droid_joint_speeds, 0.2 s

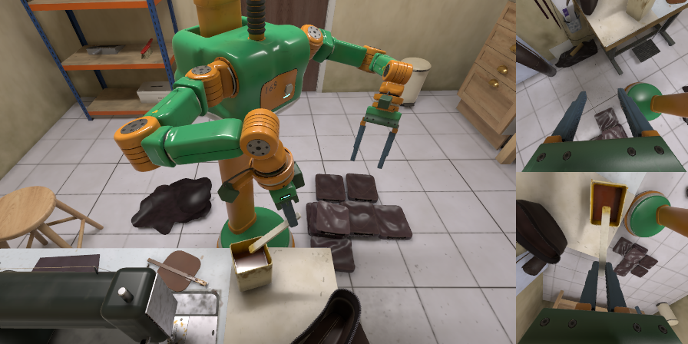R joints 92 68 -77 106 -79 90 157, 369 -219 207, 12 23 -97, -88 47 0, 12. L joints 57 55 -54 115 -94 76 -18, 373 98 155, 17 -49 -86, -94 -34 1, 60. Torso joints 732. Camera 554 -476 647, -52 48 -71, 70 72 -3

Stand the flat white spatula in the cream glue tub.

[-0.46, 0.71, -0.02, 0.19, 0.18, -0.75, -0.65, 1.00, 0.00, 0.00, 0.00, -0.01, 0.00, 0.00, -0.01, 0.26, 0.000]
